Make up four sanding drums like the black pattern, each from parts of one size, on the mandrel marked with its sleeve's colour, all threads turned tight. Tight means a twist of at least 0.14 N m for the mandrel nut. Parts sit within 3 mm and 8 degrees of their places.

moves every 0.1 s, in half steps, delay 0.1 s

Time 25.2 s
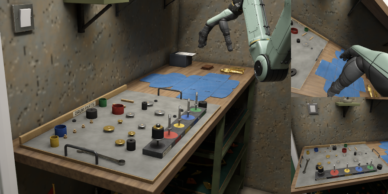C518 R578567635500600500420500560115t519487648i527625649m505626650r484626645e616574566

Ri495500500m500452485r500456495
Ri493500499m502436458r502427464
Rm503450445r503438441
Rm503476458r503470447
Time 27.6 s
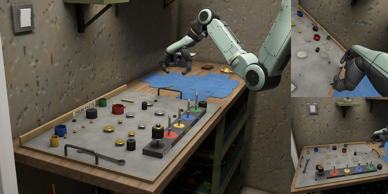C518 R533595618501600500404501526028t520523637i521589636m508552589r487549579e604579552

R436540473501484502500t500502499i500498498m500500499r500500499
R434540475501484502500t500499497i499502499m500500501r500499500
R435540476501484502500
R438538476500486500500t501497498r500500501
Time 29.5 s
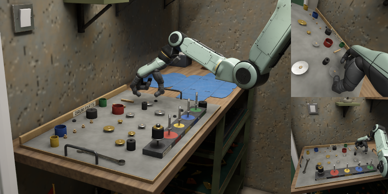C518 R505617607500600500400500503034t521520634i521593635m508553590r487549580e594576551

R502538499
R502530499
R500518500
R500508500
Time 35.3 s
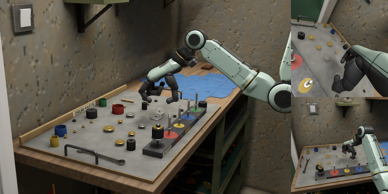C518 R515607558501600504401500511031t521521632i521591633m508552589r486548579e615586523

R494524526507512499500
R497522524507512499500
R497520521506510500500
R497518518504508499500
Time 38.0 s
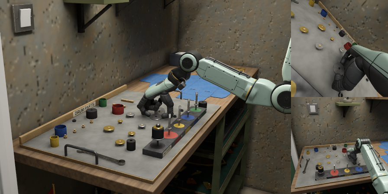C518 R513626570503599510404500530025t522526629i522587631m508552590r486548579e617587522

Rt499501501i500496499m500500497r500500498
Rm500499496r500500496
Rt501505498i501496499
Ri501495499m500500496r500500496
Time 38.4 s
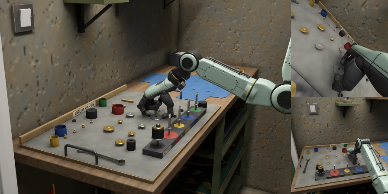C518 R513626570503599510404500530025t522524630i522585630m508552587r486548577e617587522

R500502500t501506498i501494499m500500496r500500497
R500502500t500506498i501493498m500500496r500500497
Rm500500496r500501497
Rm500500496r500501497
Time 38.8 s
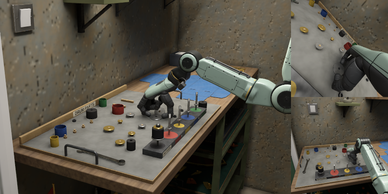C518 R513626570503599510404500530024t522525629i523585631m508551582r487548573e617587522

hold
Rm500501497r500501497
hold
hold
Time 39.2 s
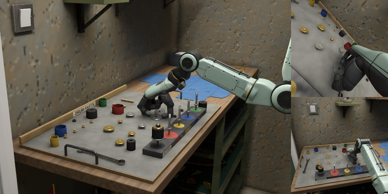C518 R513626570503599510404500530024t522525629i523585631m508552578r486550570e617587522

R500486500m500502499r500502499
R500464500
R500436500
R500416494
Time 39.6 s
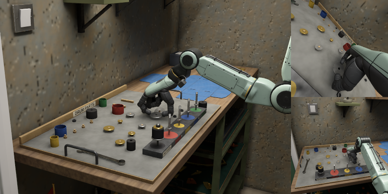C518 R513622570503599510404500530025t522525630i523585631m508554576r486552568e616587522

R503412479
R506420458497500500500
R512444430496500501500
R516466411494498500500
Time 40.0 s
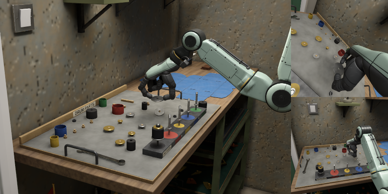C518 R514604565502600509404500530025t522525630i523585631m508554576r486552568e613586523

R520486402493498501500
R520496399493500501500
R520500399493500501500
R518500401493498501500
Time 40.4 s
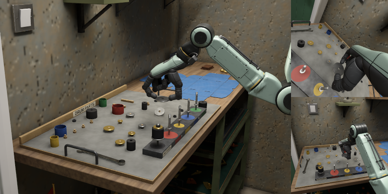C518 R518600544501600506404500529025t522525629i523585631m508554576r486552568e619587519

R516504411493498501500
R514506423
R509508448496500501500
R505510472
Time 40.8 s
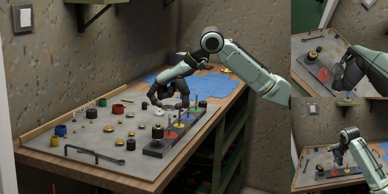C518 R522600524500600502404500529025t522525629i523585631m508554576r486552568e626587518

R501508489
R500504497497498500500
hold
hold
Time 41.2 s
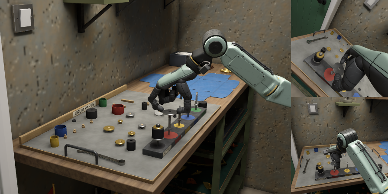C518 R522602520500600500404500528025t522525629i523585631m508554576r486552568e628587518

hold
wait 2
R500504500
R500510500
R500520500
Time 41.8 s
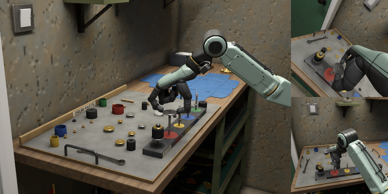C518 R522602520500600500404500528025t522525629i523585631m508554576r486552568e628587518

R500530500
R500538500
R500542500
R500536500
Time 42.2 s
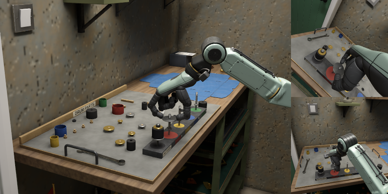C518 R522609520500600500404500528025t522525629i523585631m508554576r486552568e631587518

R502526499
R500512500
hold
hold
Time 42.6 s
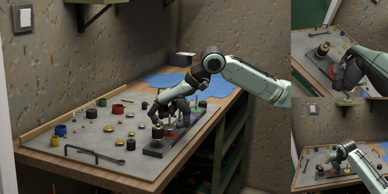C518 R522615520500600500404500528025t522525629i523585631m508554576r486552568e633587518

Rt501505498i501495498
Rt500502500i500498500
R500500500t500499500i500501500
hold
Rt500498500i500502500
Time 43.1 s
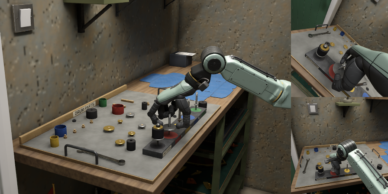C518 R522615520500600500404500528025t522525630i522586631m508554576r486552568e634587518

Rt499497500i499504500m500499504r500498503
Rt497495504i498506504m500500507r500497507
Rt499497504m500500507r500497508
Rm500500507r500499507
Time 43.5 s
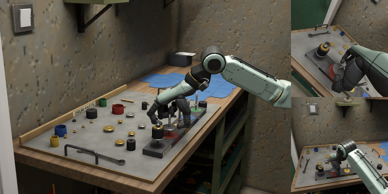C518 R522615520500600500404500528031t521522630i522590632m508554580r487550571e634587518

Rm500499506r500500505
Rm500499505
Rm500499503r500500502
hold
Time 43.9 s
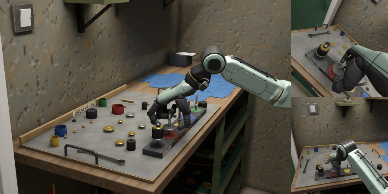C518 R522615520500600500404500528033t521520634i521593635m508553588r486549578e634587518

R500496500
R500480500
R498460501t500501497i501498497
R492442509t501505495i501495495
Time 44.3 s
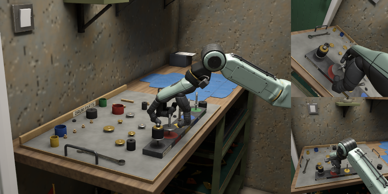C518 R522612520500600500404500528033t521520633i521593635m508552589r487549579e633587518

R480438522500498500500
R462462542500496500500i501496498
R448494560502494499500i500496500
R439522570502494499500t500501500i500497500
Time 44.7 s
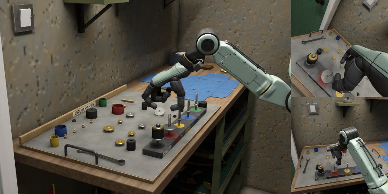C518 R516602527500600500403500526025t522525629i522587630m508552589r487549579e623587518

R437542571500494500500t500502500
R442548565501494502500i500499500
R451548554501494502500t500505499i500496499m500500498r500500498
R470540533t500501500i500499500m500500501r500499500
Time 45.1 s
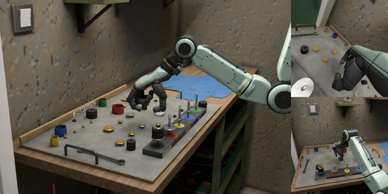C518 R503611542501600500402501521022t522527629i522584630m508552589r486549579e611586521

R486530514i500501500m500500501r500500501
R495518504m500500501
hold
hold
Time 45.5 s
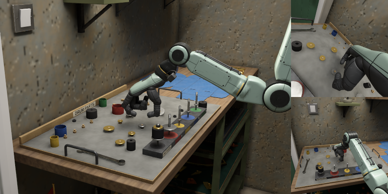C518 R500616545500600500402500520021t522528629i523584630m508552590r486549580e609586522

R500502500
hold
hold
hold
R500512500
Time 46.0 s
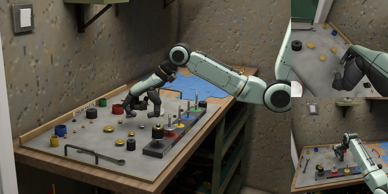C518 R500616545500600500402500520021t522528629i523584630m508552590r486549580e609586522

R500526500
R502532499
R502532499
R500526500
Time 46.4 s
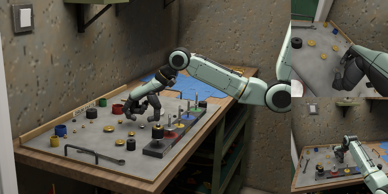C518 R500621545500600500402500520021t522528629i523584630m508552590r486549580e610586522

R500516500
R501508502
hold
R500500500
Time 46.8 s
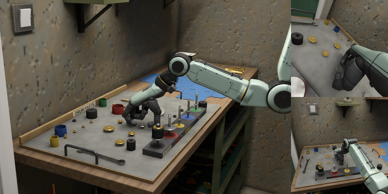C518 R500625545500600500402500520021t522528629i523584630m508552590r486549580e612586522

Rt500502500i500498500
Rt500505500i500495500
hold
Ri500495500
Rt500502500i500495500
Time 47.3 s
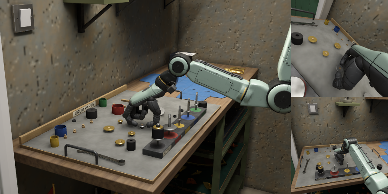C518 R500625545500600500402500520016t522531629i523581630m508552590r486549580e612586521

Ri500495500
Rt500502500i501495500
Rt500500499i500499499r500500499
Rt501502498i501498498m500500497r500500497
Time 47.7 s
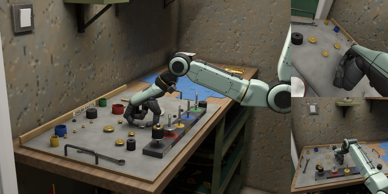C518 R500625545500600500402500520012t522533629i523576631m508552590r486549580e612586522

Rt501504498i501496498m500499496r500500496
R500500500t500502499i500498499
Rt500502500i500497499m500500496r500500497
Rm500500496r500500497
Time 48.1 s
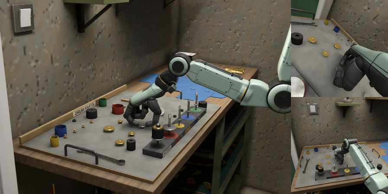C518 R500625545500600500402500520010t523534628i524576630m508552586r486549576e612586522

Rr500500497
Rm500501497r500501497
R500500500
R500488500
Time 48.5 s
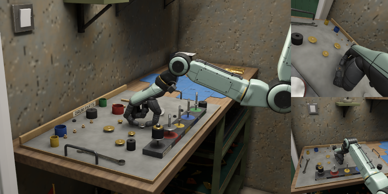C518 R500625545500600500402500520010t523535628i524576630m508552582r486549573e612586522

R502472499500498500500
R512446498500496500500t500502499i501496499m500500499r500501499
R529426497500492500500t500504498i501494498m500500498r500501498
R552422493500484500500m500501497r500501497
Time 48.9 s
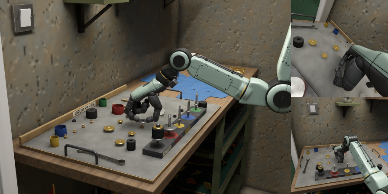C518 R501618545500600500402500519010t523535629i524576630m508553580r486550571e611586522

R573430488499476498500
R588442486499472498500
R593454487499472498500t500505498i501494498m500500498r500501499
R586472487499474498500
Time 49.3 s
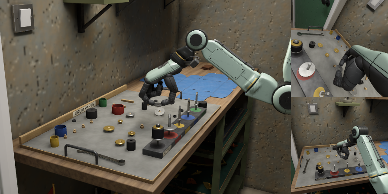C518 R516603543499600500400499503011t523535629i524576630m508554578r486551568e618587520

R571490487500476497500
R545508491500484497500
R520520496
R507516499
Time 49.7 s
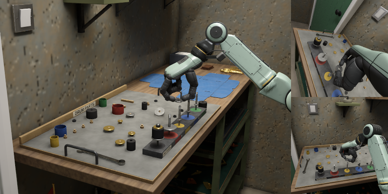C518 R531600540499600501401499486010t523535629i524575631m508554576r486552568e627587517

R503508500499498498500
hold
hold
hold
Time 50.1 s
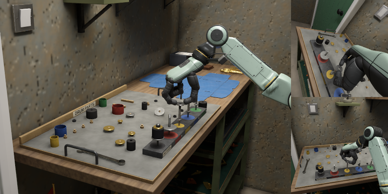C518 R532602540500600500401500485010t523535629i524575631m508554576r486552568e628587516

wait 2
R500506500
R498514501
R498520501
R500524500
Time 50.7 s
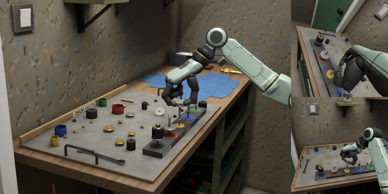C518 R532604540500600500401500485010t523535629i524575631m508554576r486552568e629587516

R500534500
R502544499
R502542499
R500530500
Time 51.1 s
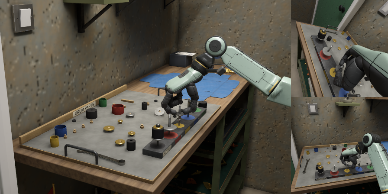C518 R532612540500600500401500485010t522535629i524576631m508554576r486552568e632587514

R500516500
hold
hold
Rt500504498i501495498
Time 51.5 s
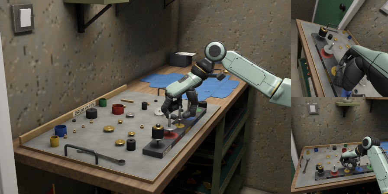C518 R532615540500600500401500485010t522535629i524576631m508554576r486552568e634586513

Rt500501499i500498499
Rt500499500i500501500
hold
Rt500498500i500501500
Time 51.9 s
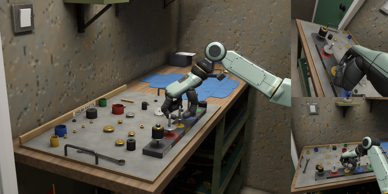C518 R532615540500600500401500485011t522534629i524576631m508554576r486552568e634586513

Ri500502500
Rt500497500i499503500
Rt500494501i499507500m500499506r500498505
Rt500496500m500498509r500497508
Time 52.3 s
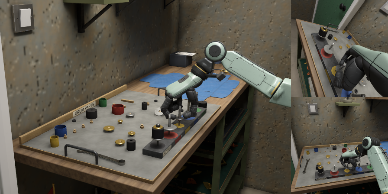C518 R532615540500600500401500485015t522532629i523579631m508554576r486552568e634586513

Rm500498509r500497508
Rm500500507r500499506
Rm500501505r500500504
Rr500500503
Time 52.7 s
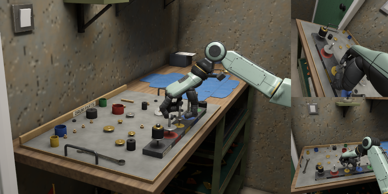C518 R532615540500600500401500485020t522528629i522584631m508552587r486549577e634586513

hold
hold
R495488510506506500500t500497500i500503500
R488476523511512501500t499494501i499506501
R483480535517520501500
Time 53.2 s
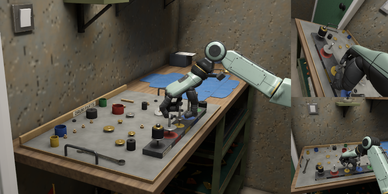C518 R531614541500600502401500487021t522528629i522585631m508553589r487549580e634587514

R478488545521524500500i499504500
R473496549524526501500
R472500550526526499500
R473502549524526498500
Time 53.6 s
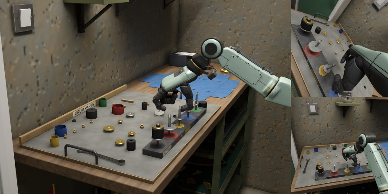C518 R527611551501599517400500504030t521522630i522590631m508553589r487549580e630587516

R473504549524528498500
R473506549526528496500
R472506550526526494500
R472508550525526492500
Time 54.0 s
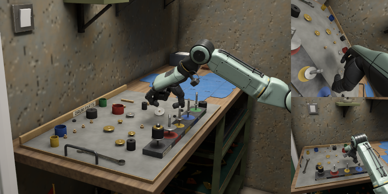C518 R521612563509594533403500525030t521522630i522591631m508553589r487549580e624587518

R472510547522526492500
R480512535518518493500
R487512522512510495500
R495508512506506498500
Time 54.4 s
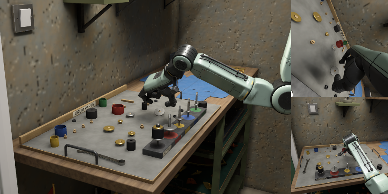C518 R516614573521587545409500542030t521522630i522591631m508553589r487549580e613586520

R500504506
hold
R500502500501500502500
hold
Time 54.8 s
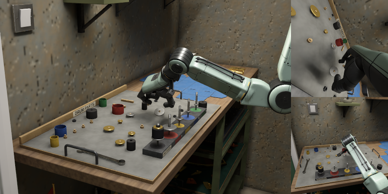C518 R515615575523585547410500545030t521522630i522591631m508553589r487549580e612586521

hold
hold
R502512506
R505526512
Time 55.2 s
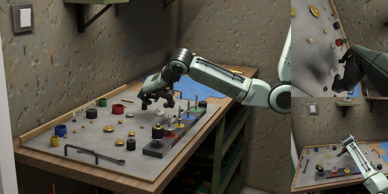C518 R515615575523585547411499545030t521522630i522591631m508553589r487549580e612586521

R507532515502498499500
R509532516502496499500
R506524513
R504514507
